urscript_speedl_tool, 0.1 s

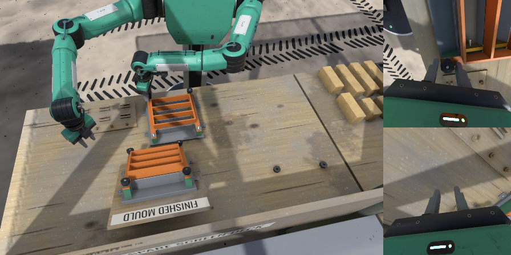R -404 836 465, 0 100 0, 56 0 83, 31. L -196 876 740, 0 100 0, -15 0 -99, 37. Base. Camera 953, 1 84 54, 100 -1 0

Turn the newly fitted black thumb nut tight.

speedl(in_tool([0.000, 0.000, 0.000, 0.00, 0.00, 0.00]), a=5) # right
rq_move(183) # right
speedl(in_tool([0.001, -0.009, 0.003, -0.06, 0.02, -2.10]), a=5) # left
rq_move(170) # left
set_base([0.000, 0.000, 0.00])
